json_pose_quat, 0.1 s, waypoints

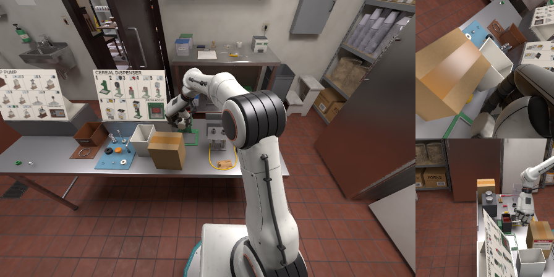R 654 328 205, 20 -14 -97, -1 99 -14, 22, tips 22 37 176, 22 96 178, 9 64 90, -15 60 79, -31 59 72. Base. Camera 22 160 778, 68 2 -73, 3 -100 0
{"arm": {"position": [0.654, 0.328, 0.205], "rotation": [0.097, -0.012, 0.993, -0.070], "gripper": 0.022, "thumb": [0.022, 0.037, 0.176], "index": [0.022, 0.096, 0.178], "middle": [0.009, 0.064, 0.090], "ring": [-0.015, 0.060, 0.079], "little": [-0.031, 0.059, 0.072]}, "base": [0.000, 0.000, 0.000]}

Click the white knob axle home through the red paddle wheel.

{"arm": {"position": [0.659, 0.328, 0.205], "rotation": [0.091, -0.013, 0.993, -0.069], "gripper": 0.006, "thumb": [0.024, 0.065, 0.167], "index": [0.026, 0.067, 0.169]}, "base": [0.000, -0.001, 0.000]}
